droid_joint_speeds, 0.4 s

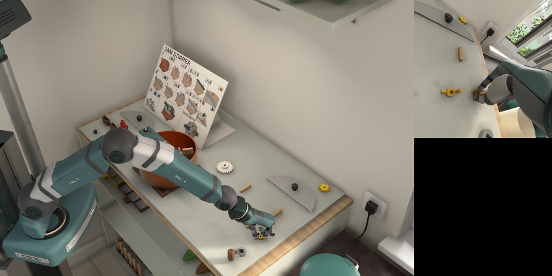R joints -15 48 86 7 0, 711 193 29, 3 1 -100, 96 26 4, 5, tips 15 30 126, 16 56 126, 7 44 74. Torso joints 625. Base. Camera 836 -791 1270, -22 74 -64, 96 26 -4

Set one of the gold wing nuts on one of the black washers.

[-0.02, -0.08, 0.08, 0.00, 0.00, 1.00, 0.002, 0.020, -0.008, 0.005, -0.018, -0.008, 0.000, 0.000, -0.010, 0.000, 0.000, 0.000, 0.000]
